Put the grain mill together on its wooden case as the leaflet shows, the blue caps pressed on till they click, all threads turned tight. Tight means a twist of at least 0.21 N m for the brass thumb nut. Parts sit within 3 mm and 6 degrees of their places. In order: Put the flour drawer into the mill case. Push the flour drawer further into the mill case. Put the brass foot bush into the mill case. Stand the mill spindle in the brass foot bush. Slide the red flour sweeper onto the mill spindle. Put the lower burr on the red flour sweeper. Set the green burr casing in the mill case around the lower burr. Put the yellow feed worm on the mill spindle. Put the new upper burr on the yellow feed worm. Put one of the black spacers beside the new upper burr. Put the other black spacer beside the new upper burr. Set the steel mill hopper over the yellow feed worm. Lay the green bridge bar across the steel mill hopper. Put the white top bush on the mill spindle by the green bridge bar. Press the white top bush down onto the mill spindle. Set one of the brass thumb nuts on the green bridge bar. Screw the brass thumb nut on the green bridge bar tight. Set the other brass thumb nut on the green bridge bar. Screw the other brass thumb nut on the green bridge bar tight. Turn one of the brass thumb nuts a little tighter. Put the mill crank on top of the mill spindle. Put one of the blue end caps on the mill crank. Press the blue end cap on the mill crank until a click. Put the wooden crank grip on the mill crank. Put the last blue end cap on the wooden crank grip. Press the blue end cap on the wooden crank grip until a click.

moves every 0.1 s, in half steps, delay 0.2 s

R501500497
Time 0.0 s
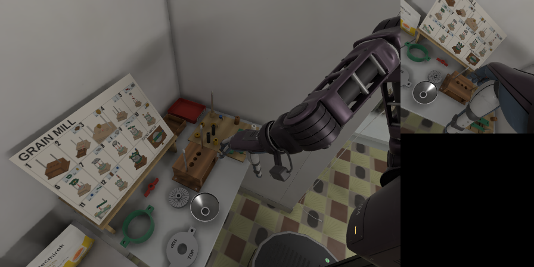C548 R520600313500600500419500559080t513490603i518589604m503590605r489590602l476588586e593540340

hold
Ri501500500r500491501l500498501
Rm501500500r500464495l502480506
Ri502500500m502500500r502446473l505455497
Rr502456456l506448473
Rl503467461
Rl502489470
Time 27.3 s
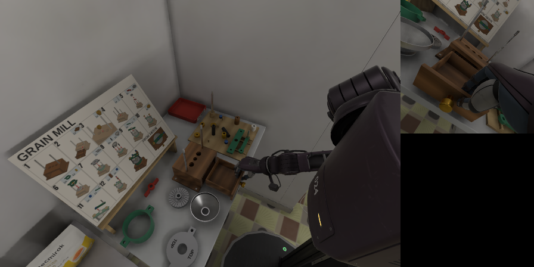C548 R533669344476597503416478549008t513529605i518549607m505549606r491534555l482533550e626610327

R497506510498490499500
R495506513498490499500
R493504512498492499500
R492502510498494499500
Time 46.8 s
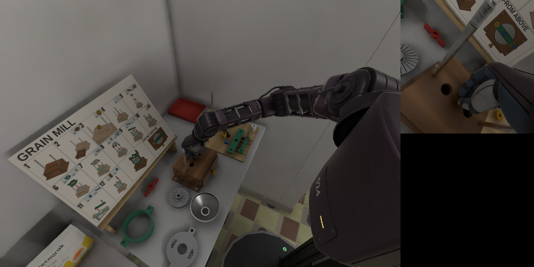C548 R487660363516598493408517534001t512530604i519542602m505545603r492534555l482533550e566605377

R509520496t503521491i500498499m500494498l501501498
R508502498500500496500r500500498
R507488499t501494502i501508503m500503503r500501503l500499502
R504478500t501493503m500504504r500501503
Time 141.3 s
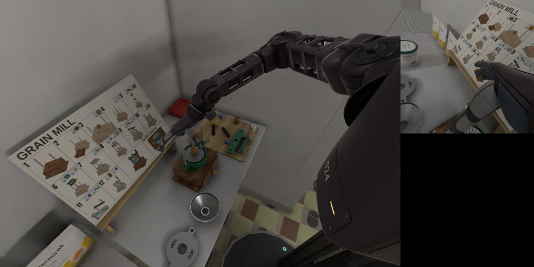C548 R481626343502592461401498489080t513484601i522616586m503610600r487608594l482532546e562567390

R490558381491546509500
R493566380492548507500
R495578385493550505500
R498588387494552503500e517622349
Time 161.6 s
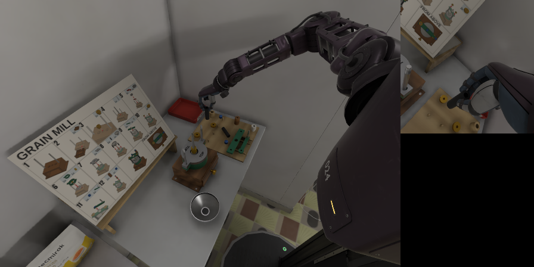C548 R500628399499600495407501537010t512527604i520551605m505550605r492534548l482534544e584556392

R451420402499482502500
R454430397500484500500
R454444388500484500500r499501499l500501500e445538497
R455462382499482502500
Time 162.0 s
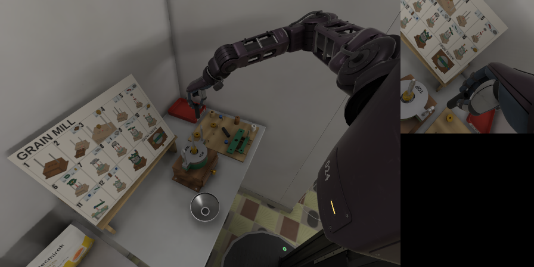C548 R491611382499600494403501526010t512527604i520551605m505550605r492535548l482535543e580556393

R460488378499480502500
R469518382500480500500
R477538405502484501500
R487548440502490501500
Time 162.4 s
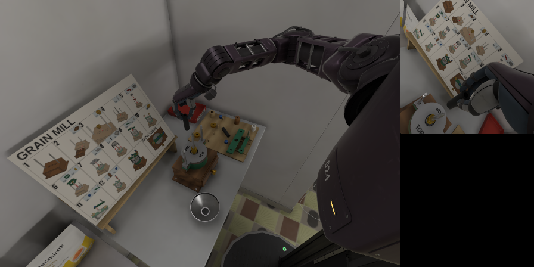C548 R483605359499600494401500514010t512527604i520551605m505550605r491536547l482535543e568566391

R497540473
R500520491
hold
hold
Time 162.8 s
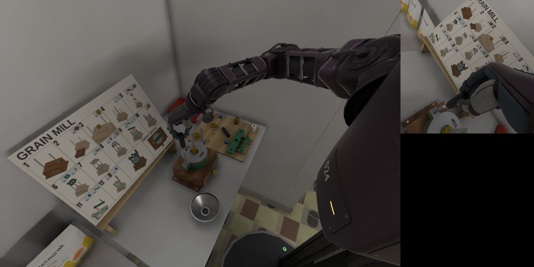C548 R481613349499600495400500508010t512527604i520551605m505550605r491536547l482535543e561575387

R499500497
R501504498498500504500
R501508498495500504500
R503512499495500504500
R501512498
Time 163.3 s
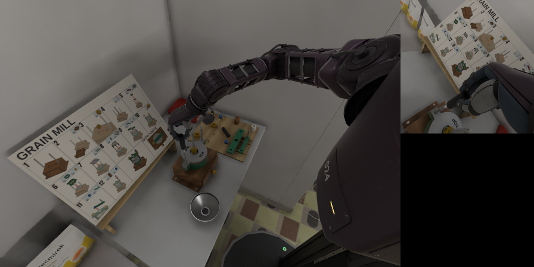C548 R481614349498600494400498508010t512527604i520551605m505550605r491536547l482535543e561576387

R501512498
R499512497
R500512496
R500512496
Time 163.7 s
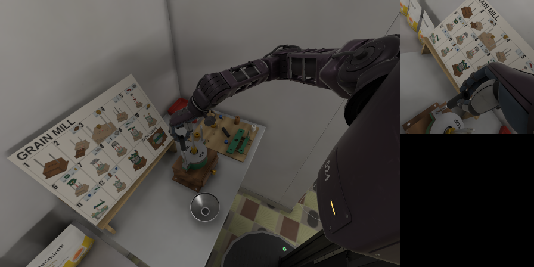C548 R481616349497600493400497508010t512527604i520551605m505550605r491536547l482535543e563576387

R501512498
R501512498
R501512498
R499512497
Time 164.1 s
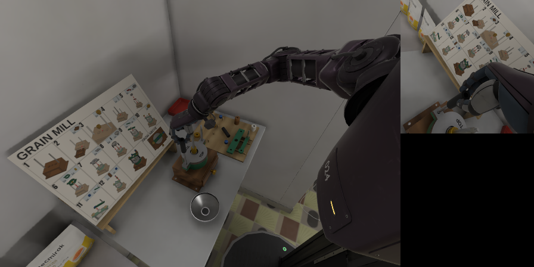C548 R481619349497600493400497508010t512527604i520551605m505550605r491536547l482535543e563577386

R499512497
R501510498
R501510498t501511497i499492497
R499500497
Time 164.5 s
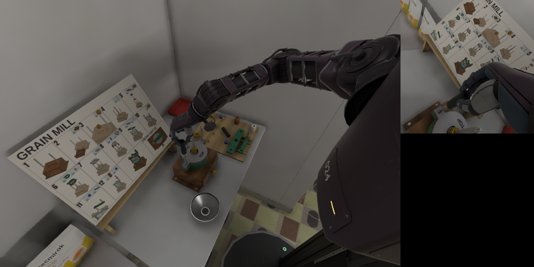C548 R481621349496600493400497508010t512527604i520551605m505550605r491536547l482535543e563578386

hold
R499492497
hold
hold
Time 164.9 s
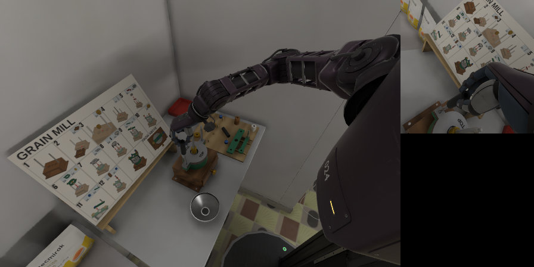C548 R481621349497600493400497508010t512527604i520550605m505550605r491536547l482535543e563578386

hold
R501496498
R501492498
hold
hold
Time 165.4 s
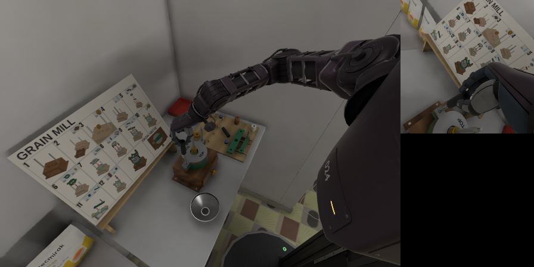C548 R481621349497600493400497508010t512527604i520549605m505550605r491536547l482535543e563578386

hold
hold
R499500497503500499500
R496500498505500496500
R496504498
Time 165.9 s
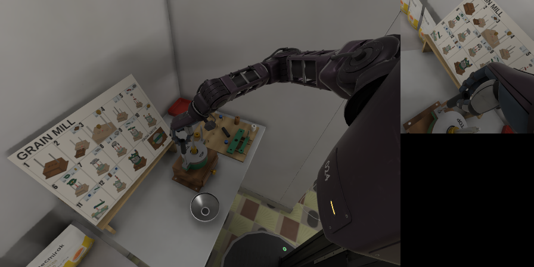C548 R481620349497600493400497508010t512527604i520549605m505550605r491536547l482535543e563578386

R497506496t502512497i498493498m500496499
R499510497
R499508497
R501506498
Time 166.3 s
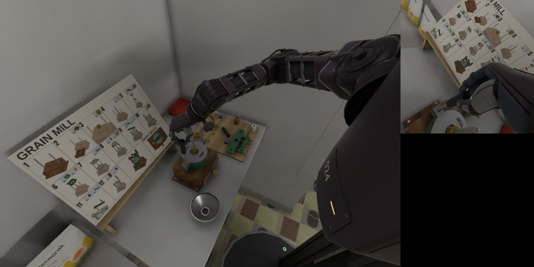C548 R481621349499600495400499508010t513527604i520550605m505550605r491536547l482535543e562578385

hold
hold
hold
R499520497
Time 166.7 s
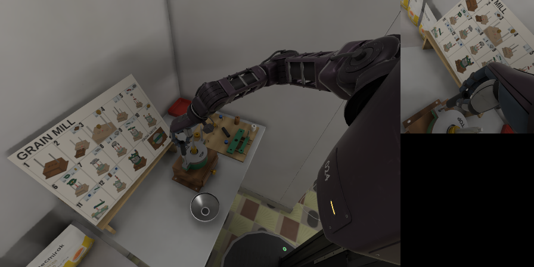C548 R481622349499600495400499508010t513527605i520550605m505550605r491536547l482535543e562579385

R499542497
R499556497
R501558498
R501550498
R501542498503500499500t500512496i498492497
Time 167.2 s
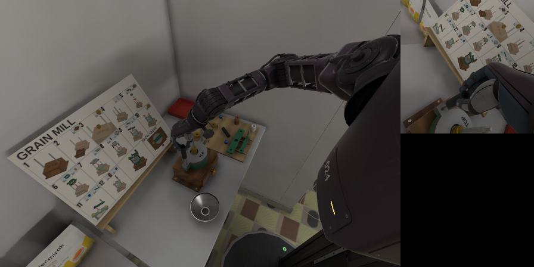C548 R480629349499600494400499508010t514527605i520550605m505550605r491536547l482535543e563582384

R499530497
R499522497
hold
hold
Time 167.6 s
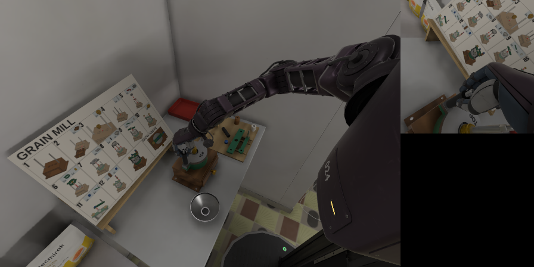C548 R481637349499600495400499508010t513527605i520550605m505550605r491536547l482535543e563586382

hold
R500502500t500506498i499496499m500498499
R500504500t500499500i500499500m500499500
R501502498t500498500i500502500m500502500
Rt500496500i500504500m500505500
